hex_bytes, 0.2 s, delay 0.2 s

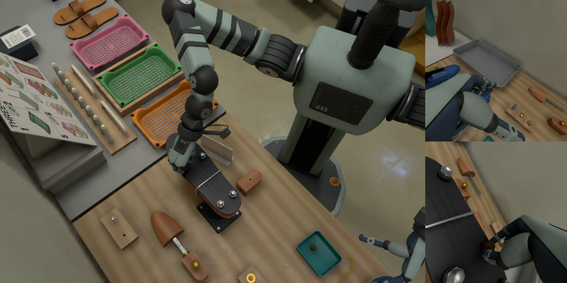R -78 907 408, -1 100 1, -54 0 -84, 5, tips 13 27 104, 13 51 105, 5 37 59, -8 34 52. L 314 738 121, -78 61 11, -13 -33 93, 81, tips 13 10 103, 18 -89 104, 3 -89 105, -11 -90 102. Base. Camera 1093, 0 88 48, 100 0 0

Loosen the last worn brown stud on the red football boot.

8067F78047E880C2F7FFF8008008008008008008008008008008007E4803800804800800800000800800800800800800800800800800800800800800800
